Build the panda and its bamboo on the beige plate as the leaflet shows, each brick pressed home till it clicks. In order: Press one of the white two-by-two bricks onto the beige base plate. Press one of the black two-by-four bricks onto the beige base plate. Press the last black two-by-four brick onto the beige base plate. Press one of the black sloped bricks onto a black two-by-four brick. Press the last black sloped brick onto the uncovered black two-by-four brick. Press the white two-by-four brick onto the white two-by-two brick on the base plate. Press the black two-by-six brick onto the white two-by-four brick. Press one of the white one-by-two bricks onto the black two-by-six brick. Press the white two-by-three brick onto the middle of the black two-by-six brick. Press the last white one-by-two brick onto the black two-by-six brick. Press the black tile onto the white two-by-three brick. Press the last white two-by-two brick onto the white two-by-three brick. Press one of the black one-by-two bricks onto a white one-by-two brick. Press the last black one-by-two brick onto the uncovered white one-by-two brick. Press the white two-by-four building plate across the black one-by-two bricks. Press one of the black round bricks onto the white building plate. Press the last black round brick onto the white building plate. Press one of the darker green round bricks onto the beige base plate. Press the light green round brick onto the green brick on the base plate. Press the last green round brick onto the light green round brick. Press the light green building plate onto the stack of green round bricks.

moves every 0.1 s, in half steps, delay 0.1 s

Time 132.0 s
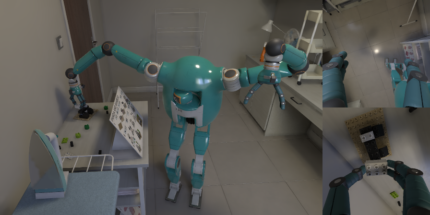C530 R351693598501600500592499460041t500471645i512529646m488530646e414598608 L609622465493597478405500530126t500575645i512426647m488426647e667598518

R506508532500482500500
R502506517500492500500
R501502507
hold
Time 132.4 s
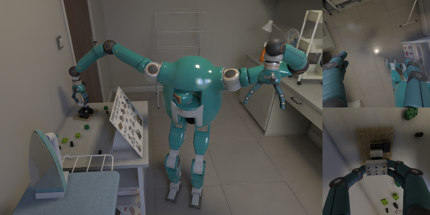C530 R352694606501600500597499478041t500471645i512529646m488530646e415597610 L609622465493597478405500530126t500575645i512426647m488426647e667598518

hold
hold
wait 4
R510504498
R518506496500502500500
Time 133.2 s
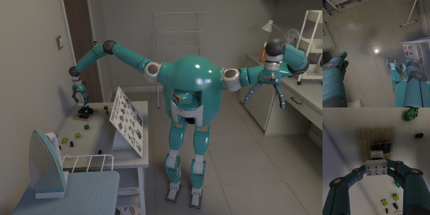C530 R352694606501600500597499478041t500471645i512529646m488530646e415597610 L609622465493597478405500530126t500575645i512426647m488426647e667598518

R514508498
R506512501
R500518500
R500518500
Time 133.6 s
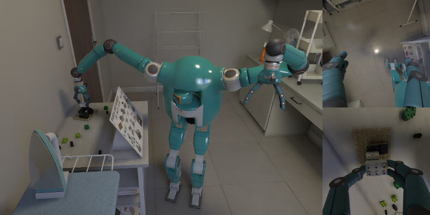C530 R355696606501600500597500477041t500471645i512529646m488530646e416596611 L609622465493597478405500530126t500575645i512426647m488426647e667598518

R500516500
R500514500
R500512500
R500510500
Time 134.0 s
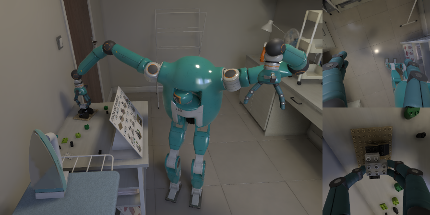C530 R355700606501600500597499477041t500471645i512529646m488530646e415598609 L609622465493597478405500530126t500575645i512426647m488426647e667598518

R500512500
R500516500
R500524500
R500530500
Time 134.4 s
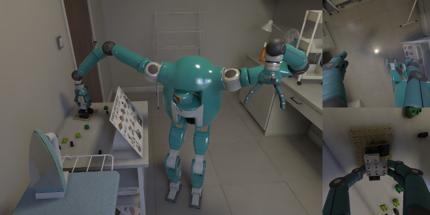C530 R355701606500600500597500476041t500471645i512530646m488530646e414599609 L610622465493597478405500530126t500575645i512426647m488426647e667598518

R500528500
R501526498
R501516498
R501508498
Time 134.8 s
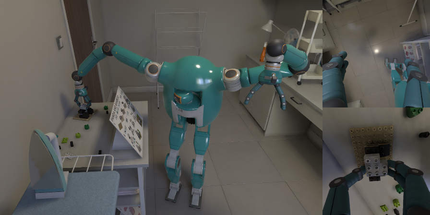C530 R355702606500600500597500476041t500472645i512530646m488530646e414600608 L610622465493597478405500530126t500575645i512426647m488426647e667598518

R500508500
R502508501
hold
R500508500
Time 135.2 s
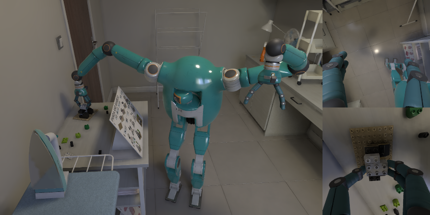C530 R355701606500600500597500477041t500472645i512530646m488530646e414599609 L610622465493597478405500530126t500575645i512426647m488426647e667598518

Rt500518495i500485497m500485497
R500504500t500506499i500495499m500495499
R500502500t500499500i500501500m500501500e501502507
R500502500t500498500i500502500m500502500
Rt500497500i500503500m500503500
R502502501t500496500i500503500m500503500
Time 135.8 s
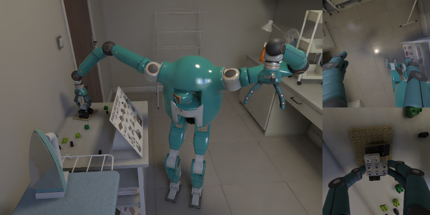C530 R355701606501600500597499477047t500469645i512533647m488533647e414599610 L609622465493597478405500530126t500575645i512426647m488426647e667597518

Ri500503500m500503500
R500496500t500497500i500502500m500501500
R500490500m500501500
R500472496
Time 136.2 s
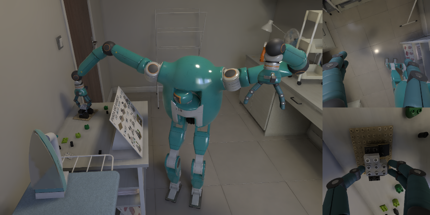C530 R355701606501600500597499477053t500465645i512535647m488535646e415599610 L609622465493597478405500530126t500575645i512426647m488426647e667597518

R499454484t500499500
R493456452500498500500
R490468418501496498500
R488482401501494498500t500499501
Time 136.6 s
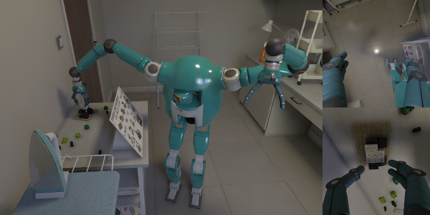C530 R354693599501600500597499478054t500464645i512535647m488535646e416596611 L610622465493597478405500530126t500575645i512426647m488426647e667597518

R489490404500492500500
R490496423
R494498445500496500500
R497500471500498500500
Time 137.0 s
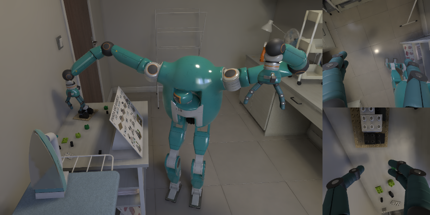C530 R351691580501600501598499482055t500463646i512535647m488535646e413599605 L609622465493597478405500530126t500575645i512426647m488426647e667597518

R498500490
hold
hold
hold
B506502500
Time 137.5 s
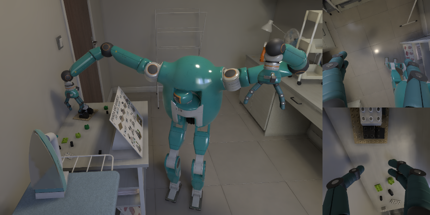C530 R351691578501600501598499482055t500463646i512535647m488535646e412600604 L609622465493597478405500530126t500575645i512426647m488426647e667597518

B517505500
B529508501
B540512501
B549514501
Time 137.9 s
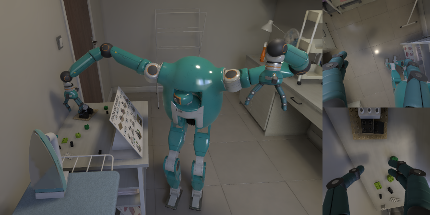C530 R351691572501600500598499482055t500463646i512535647m488535646e412600597 L609621460493597478405500530126t500575645i512426647m488426647e667597512

B556516501
B560518501
B562518501
B561518501
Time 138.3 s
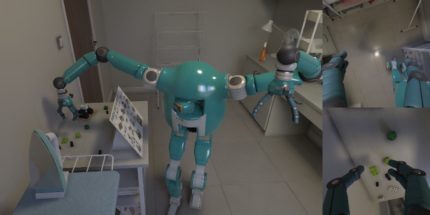C530 R351691547501600500599499483055t500463646i512535647m488535646e411600573 L609622435493597478405500530126t500575645i512426647m488426647e667597488

B558517501
B552515501
B545513501
B535510501
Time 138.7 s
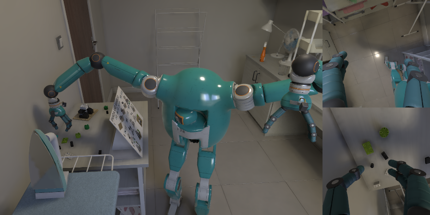C530 R350691517501600501599499483055t500463646i512535647m488535646e411600541 L609622406493597478404500530126t500575645i512426647m488426647e667597457

B524507500
B512504500
hold
hold
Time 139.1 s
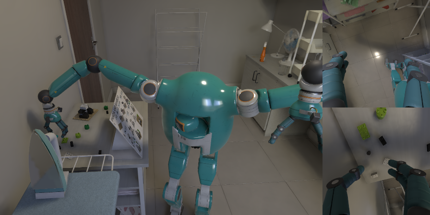C530 R350691507501600501599499483055t500463646i512535647m488535646e411600534 L609622396493597479404500530126t500575645i512426647m488426647e667597450

hold
hold
hold
hold
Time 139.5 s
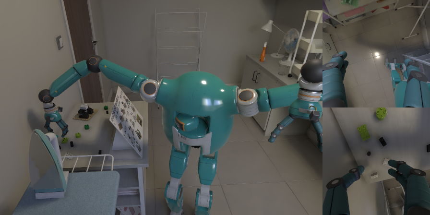C530 R350691508501600501599499483055t500463646i512535647m488535646e411600534 L609622397493597478404500529126t500575645i512426647m488426647e667597451

hold
hold
hold
hold
hold
